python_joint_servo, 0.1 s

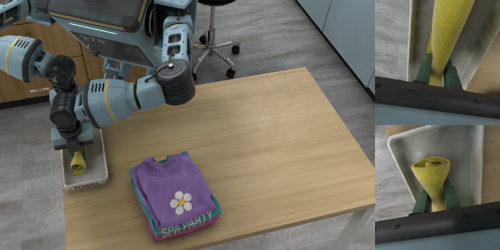R joints 134 12 -104 113 96 -74 65, 391 6 822, -1 1 -100, -55 84 1, 23. L joints 132 25 -105 95 -83 78 -79, 530 96 823, 0 -1 -100, -54 84 0, 22. Torso joints 319. Base. Camera 1142 649 1828, -63 -21 -75, -32 95 1
right.servo_j([2.338, 0.212, -1.823, 1.965, 1.674, -1.299, 1.137])
right.gripper.move(0.023)
left.servo_j([2.299, 0.434, -1.840, 1.655, -1.441, 1.354, -1.384])
left.gripper.move(0.022)
torso.move(0.319)
base.move(0.000, 0.000, 0.000)

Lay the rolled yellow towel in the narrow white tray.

right.servo_j([2.320, 0.192, -1.835, 1.958, 1.651, -1.288, 1.154])
right.gripper.move(0.022)
left.servo_j([2.285, 0.450, -1.849, 1.677, -1.461, 1.338, -1.375])
